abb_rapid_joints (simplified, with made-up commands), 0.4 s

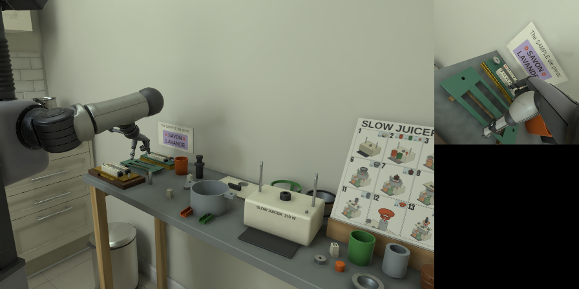R joints 104 30 61 95 -119 -65 93, 577 -71 905, -1 0 -100, 96 -28 -1, 61, tips 13 -11 103, 13 89 104, 6 37 62, -8 34 55. Torso joints 767. Base. Camera -530 -792 1331, 91 30 -28, 32 -95 2
MoveAbsJ [104.0,30.1,61.4,95.5,-119.4,-64.6,93.0], v10, fine, tool0;
g_MoveTo 61.3;
Set_thumb [12.5,-11.0,103.1];
Set_index [12.9,89.3,103.7];
Set_middle [5.6,36.6,61.9];
Set_ring [-8.2,33.6,55.3];
Set_torso [766.9];
Set_base [0.0,0.0,0.0];

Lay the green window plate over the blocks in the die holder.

MoveAbsJ [103.6,30.1,61.3,95.4,-120.0,-64.4,93.3], v10, fine, tool0;
g_MoveTo 60.4;
Set_thumb [12.6,-10.9,103.1];
Set_index [13.9,89.2,103.8];
Set_middle [4.6,36.6,68.9];
Set_ring [-8.2,32.6,58.3];
Set_base [0.0,-0.1,0.0];
